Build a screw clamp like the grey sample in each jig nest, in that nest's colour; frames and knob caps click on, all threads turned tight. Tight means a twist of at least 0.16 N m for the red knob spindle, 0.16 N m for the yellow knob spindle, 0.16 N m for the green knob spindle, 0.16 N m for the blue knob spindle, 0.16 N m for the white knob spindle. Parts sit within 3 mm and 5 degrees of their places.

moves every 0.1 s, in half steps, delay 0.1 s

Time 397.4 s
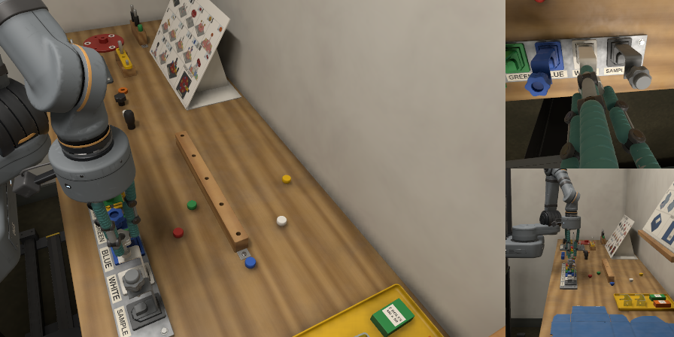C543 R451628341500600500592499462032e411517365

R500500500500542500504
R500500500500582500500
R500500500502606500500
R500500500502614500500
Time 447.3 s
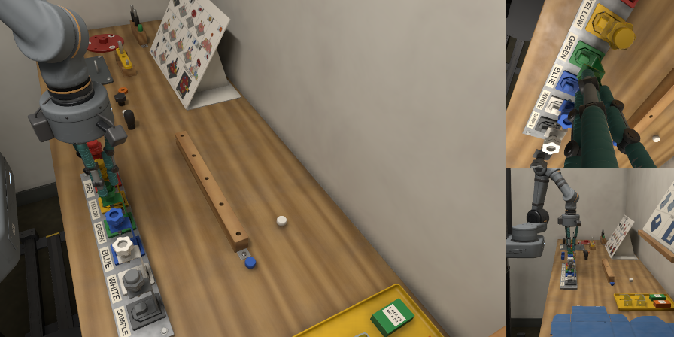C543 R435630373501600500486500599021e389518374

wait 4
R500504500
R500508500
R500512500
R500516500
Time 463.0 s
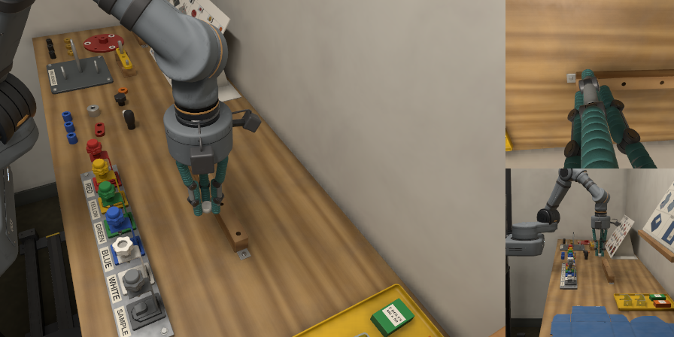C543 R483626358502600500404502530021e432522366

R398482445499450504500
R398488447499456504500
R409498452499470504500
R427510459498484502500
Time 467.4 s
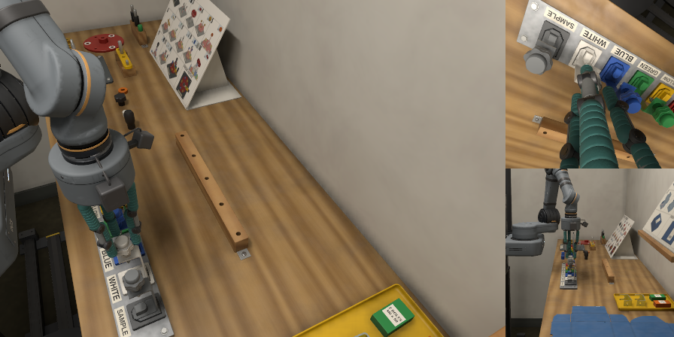C543 R451627341501600500401501486033e410515365

R531418515500500500540
R553418526500500502540
R569430536500500502535
R575452539
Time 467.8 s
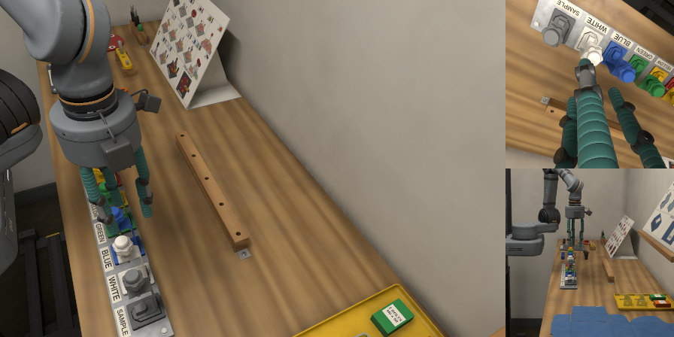C543 R459611345501600499401501486059e409515367

R569474536502500502500
R546500523
R522516511
R507514503
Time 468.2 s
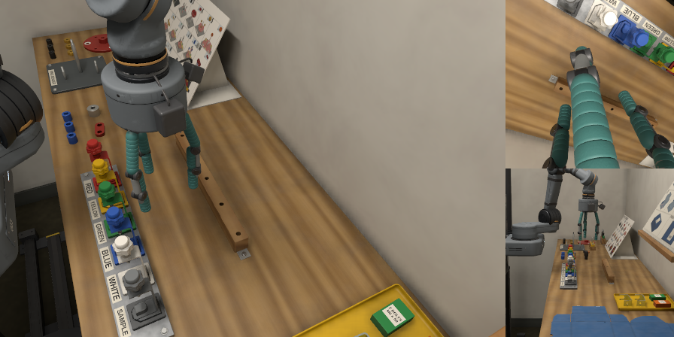C543 R471607351499600500401499486080e417516366

hold
hold
hold
hold
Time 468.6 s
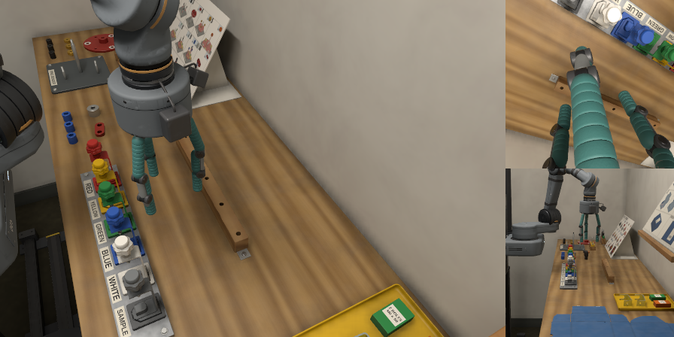C543 R472608352500600500401500486081e417516366

hold
hold
hold
hold
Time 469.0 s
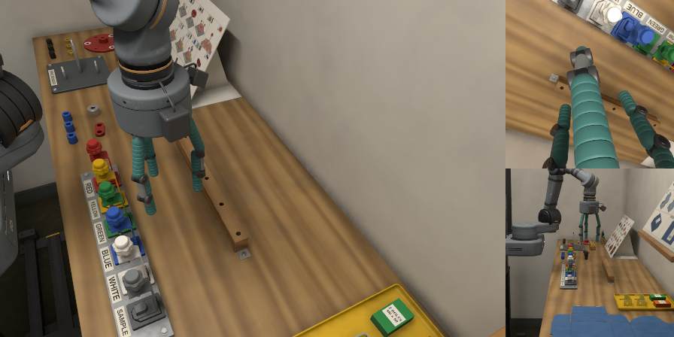C543 R472608352500600500401500486080e417516366

hold
hold
hold
hold
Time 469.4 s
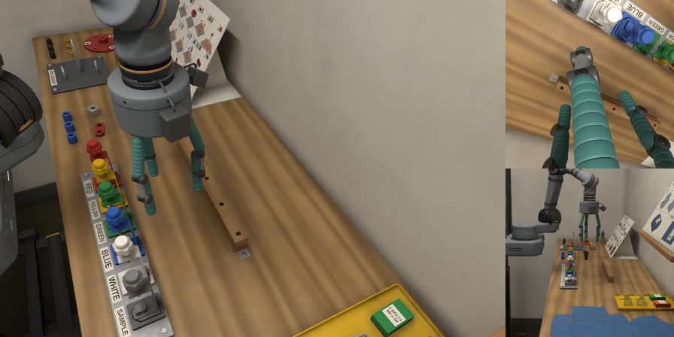C543 R472608352500600500401500486080e417516366

done
